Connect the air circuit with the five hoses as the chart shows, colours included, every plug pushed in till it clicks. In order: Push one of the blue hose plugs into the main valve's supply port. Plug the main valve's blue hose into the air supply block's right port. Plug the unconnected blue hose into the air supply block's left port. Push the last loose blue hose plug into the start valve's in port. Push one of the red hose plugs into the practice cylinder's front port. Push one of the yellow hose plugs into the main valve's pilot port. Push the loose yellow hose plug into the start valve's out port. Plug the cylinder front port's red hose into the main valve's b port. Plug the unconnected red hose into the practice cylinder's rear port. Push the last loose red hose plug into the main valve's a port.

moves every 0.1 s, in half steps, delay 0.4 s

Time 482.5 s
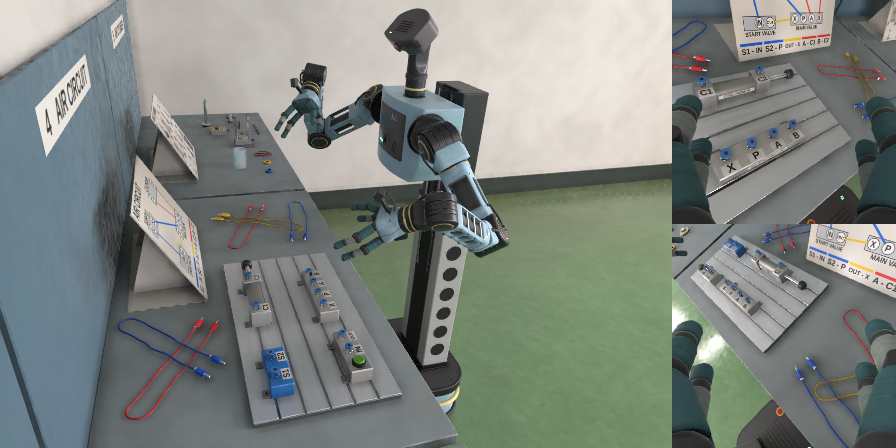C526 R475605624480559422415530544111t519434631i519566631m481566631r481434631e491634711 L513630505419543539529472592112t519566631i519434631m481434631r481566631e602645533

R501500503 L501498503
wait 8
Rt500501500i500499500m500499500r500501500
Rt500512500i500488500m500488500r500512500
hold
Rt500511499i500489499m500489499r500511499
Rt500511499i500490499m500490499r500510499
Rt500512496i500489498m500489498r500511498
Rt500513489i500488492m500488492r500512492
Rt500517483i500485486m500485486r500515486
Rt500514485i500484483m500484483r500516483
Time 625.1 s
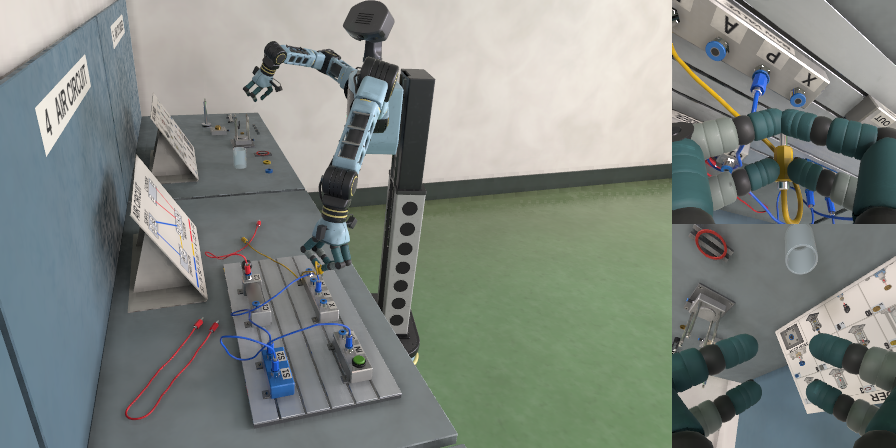C526 R422616762457587524451500413029t519477609i519523609m481523609r481477609e497584803 L499658503484597483573500432000t519503610i519494610m481490607r481510607e532557567

L506518492486540523500
L503518495487540525500
L502516496490536522500
L499512498492530518500
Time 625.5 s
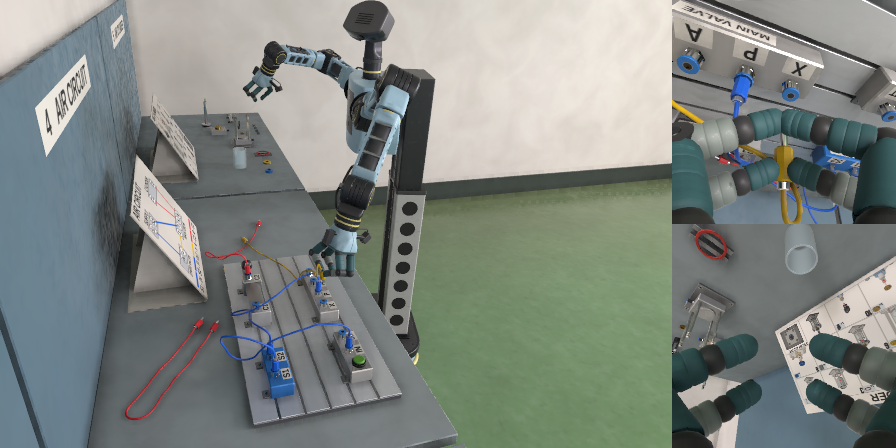C526 R422616762457587524451500413029t519477609i519523609m481523609r481477609e497584803 L500661500470593479557500418000t519503610i519494610m481490607r481510607e542561565

L502506499495518512500
hold
hold
hold
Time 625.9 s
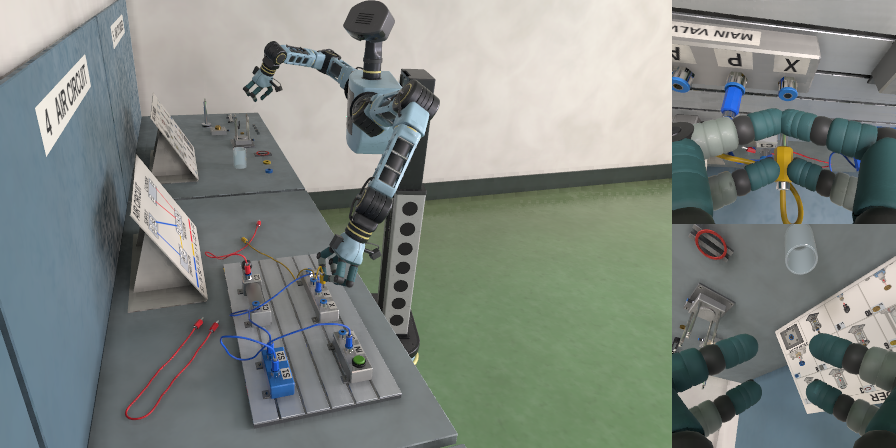C526 R422616762457587524451500413029t519477609i519523609m481523609r481477609e497584803 L500664499453586482536500407000t519503610i519494610m481490607r481510607e554571564

L501498502
hold
L501504502
L503512500
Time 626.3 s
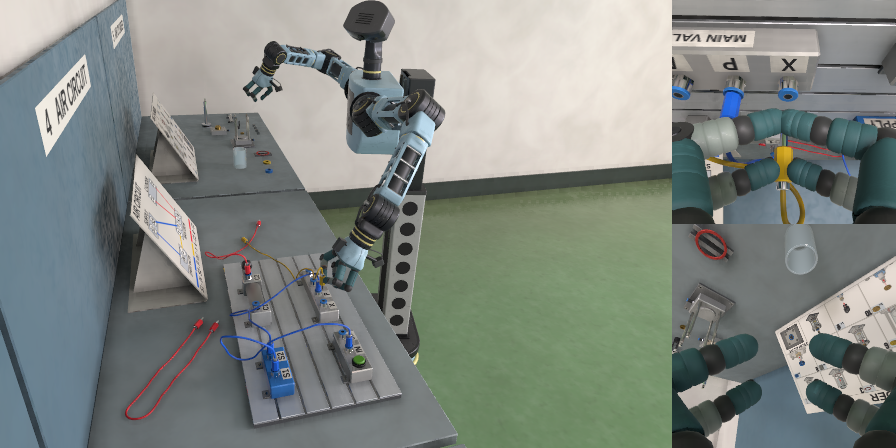C526 R422616761457587524451500413029t519477609i519523609m481523609r481477609e497584803 L500665499447583484529500404000t519503610i519494610m481490607r481510607e557575564

L503522497499500498500
L505530496
L503530497
L503526500
L503518500
L504514502
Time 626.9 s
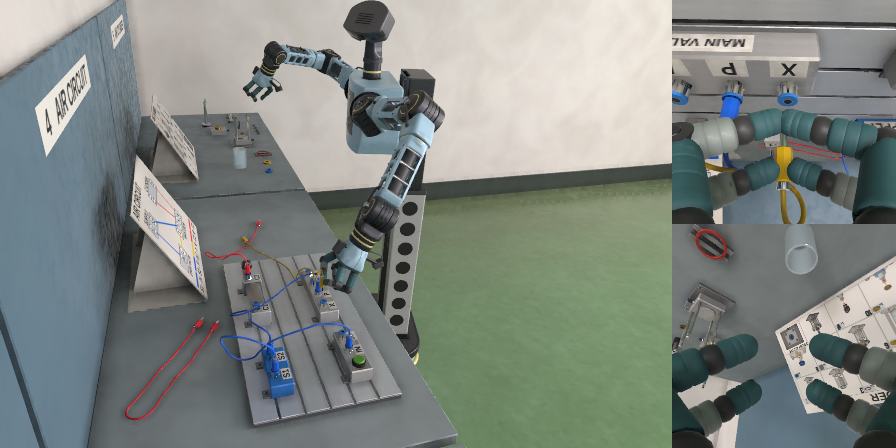C526 R422616762457587524451500413029t519477609i519523609m481523609r481477609e497584803 L500667498447584484529500404000t519503610i519494610m481490607r481510607e556577563

L501512502
L501510502
L501508502
hold
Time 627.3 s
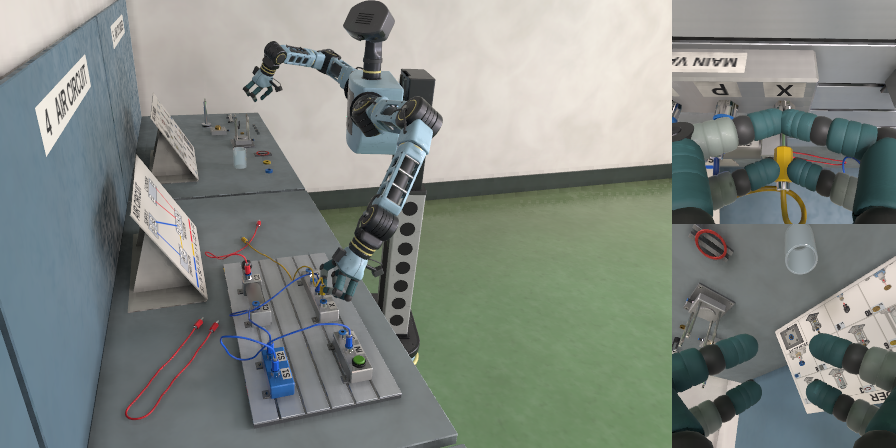C526 R422616761457587524451500413029t519477609i519523609m481523609r481477609e497584803 L501672498448584484529500404000t519503610i519494610m481490607r481510607e556579562

hold
hold
hold
L500498500
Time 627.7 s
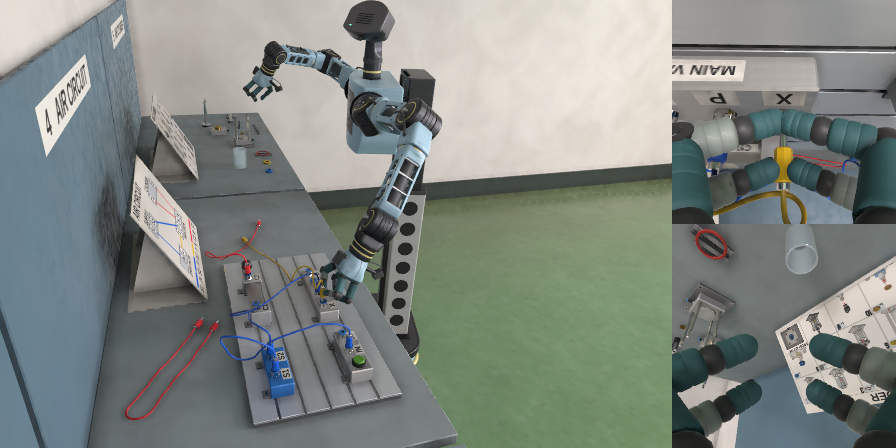C526 R422616762457587524451500413029t519477609i519523609m481523609r481477609e497584803 L501673498448584484529499404000t519503610i519494610m481490607r481510607e555580562

L501492502
hold
L505492503
L507496505
L505500503
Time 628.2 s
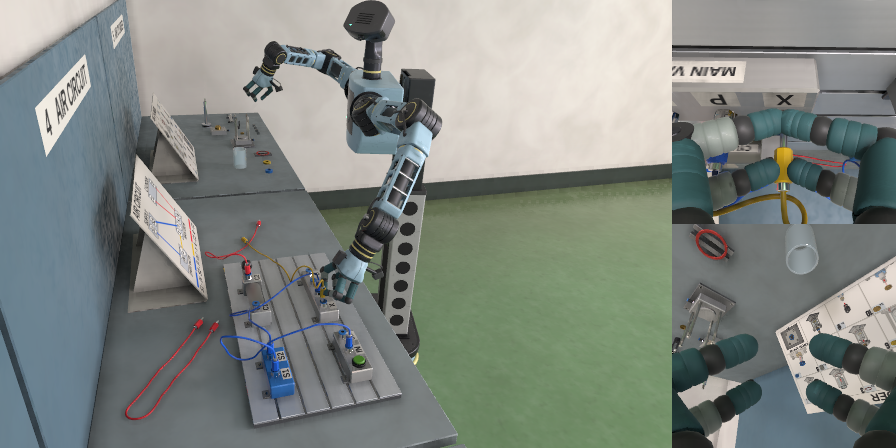C526 R422616762457587524451500413029t519477609i519523609m481523609r481477609e497584803 L501673498448584484529499404000t519503610i519494610m481490607r481510607e555580562

L504506502
L501510502
hold
hold
